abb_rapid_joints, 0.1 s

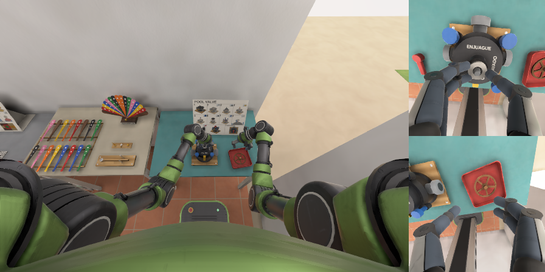R joints 12 6 91 40 -100 88, 497 -241 982, 0 0 -100, -8 -100 0, 60, tips 0 -39 145, 12 38 147, -12 38 147. L joints -20 12 77 36 -74 104, 520 -2 943, 6 3 -100, 0 -100 -3, 24, tips 0 23 145, 12 -20 146, -12 -15 145. Torso joints 830. Base. Head 0 60. Camera 99 -1 1819, 50 0 -87, 0 -100 0
T_ROB_R: MoveAbsJ [12.4,5.8,91.1,40.3,-100.3,88.5], vmax, fine, tool0;
T_ROB_R: g_MoveTo 59.9;
T_ROB_R: Set_thumb [0.0,-38.8,145.3];
T_ROB_R: Set_index [11.5,38.3,146.5];
T_ROB_R: Set_middle [-11.5,38.2,146.8];
T_ROB_L: MoveAbsJ [-20.3,11.6,77.3,36.2,-74.3,103.5], vmax, fine, tool0;
T_ROB_L: g_MoveTo 23.8;
T_ROB_L: Set_thumb [0.0,23.3,144.5];
T_ROB_L: Set_index [11.5,-19.7,146.3];
T_ROB_L: Set_middle [-11.5,-15.4,145.0];
Set_torso [830.2];
Set_base [0.0,0.0,0.0];
Set_head [-0.1,60.1];

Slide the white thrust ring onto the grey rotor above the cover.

T_ROB_R: g_MoveTo 60.3;
T_ROB_R: Set_thumb [0.0,-38.2,145.3];
T_ROB_R: Set_index [11.5,38.7,146.3];
T_ROB_R: Set_middle [-11.5,39.4,146.8];
T_ROB_L: MoveAbsJ [-20.3,11.7,76.8,36.4,-74.2,103.0], vmax, fine, tool0;
T_ROB_L: g_MoveTo 27.7;
T_ROB_L: Set_thumb [0.0,25.8,144.5];
T_ROB_L: Set_index [11.5,-22.7,146.2];
T_ROB_L: Set_middle [-11.5,-18.4,145.5];
Set_base [0.1,0.0,0.0];
Set_head [-0.2,60.1];
